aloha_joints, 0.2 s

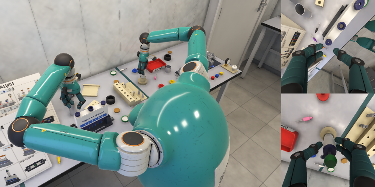R joints 70 92 -72 95 98 -73 -80, 430 -466 98, -1 2 -100, -17 99 2, 31, tips 0 -24 145, 12 25 147, -12 25 147. L joints 93 49 -61 100 -86 101 -94, 452 101 226, 0 1 -100, -97 -25 0, 26, tips 0 22 146, 12 -21 147, -12 -21 147. Torso joints 473. Base. Camera -146 509 924, 38 -63 -67, -84 -55 4
[1.630, 0.853, -1.059, 1.751, -1.494, 1.760, -1.640, 0.21, 0.000, 0.022, 0.146, 0.012, -0.021, 0.147, -0.012, -0.021, 0.147, 1.214, 1.601, -1.257, 1.666, 1.714, -1.275, -1.401, 0.25, 0.000, -0.024, 0.145, 0.012, 0.025, 0.147, -0.012, 0.025, 0.147, 0.473, 0.000, 0.000, 0.000]

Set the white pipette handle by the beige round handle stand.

[1.629, 0.852, -1.060, 1.750, -1.494, 1.759, -1.641, 0.21, 0.000, 0.022, 0.146, 0.012, -0.021, 0.147, -0.012, -0.021, 0.147, 1.250, 1.626, -1.228, 1.675, 1.738, -1.339, -1.404, 0.41, 0.000, -0.035, 0.145, 0.012, 0.034, 0.147, -0.012, 0.034, 0.146, 0.474, 0.000, 0.000, 0.000]
